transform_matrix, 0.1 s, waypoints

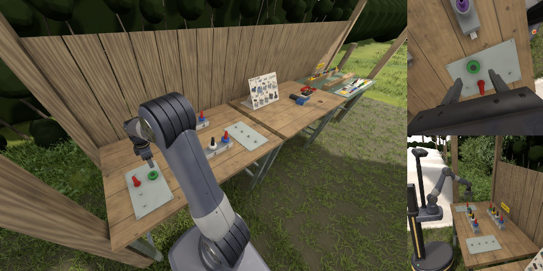R 528 102 1011, 0 -1 -100, -100 8 0, 63. Base. Camera 11 108 1579, 62 -41 -67, -55 -84 0
matrix: -0.075 -0.997 -0.005 0.528 -0.997 0.075 -0.010 0.102 0.011 0.004 -1.000 1.011; gripper: 0.063
base: 0.000 0.000 0.000

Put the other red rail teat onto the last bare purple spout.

matrix: 0.141 -0.990 0.001 0.531 -0.990 -0.141 -0.005 0.162 0.006 0.000 -1.000 0.979
